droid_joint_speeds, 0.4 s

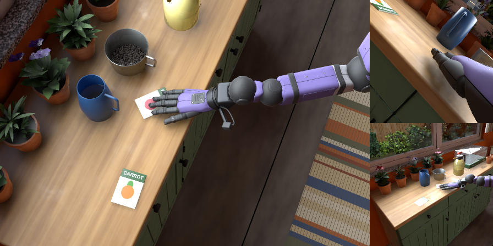R joints -29 -9 102 13 -42 4, 421 195 825, 20 11 -97, 95 22 22, 27, tips 56 104 74, 26 140 92, 3 152 94, -18 144 90, -40 120 81. Torso joints 351. Base. Camera 259 697 2090, 11 -36 -93, -95 -33 1

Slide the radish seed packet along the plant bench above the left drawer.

[-0.15, 0.49, -0.52, -0.26, 0.01, 0.02, 0.75, 0.000, 0.000, 0.000, 0.002, -0.001, 0.003, 0.003, -0.009, 0.010, 0.002, -0.007, 0.009, 0.000, 0.000, 0.000, 0.000, 0.000, 0.000, 0.000]
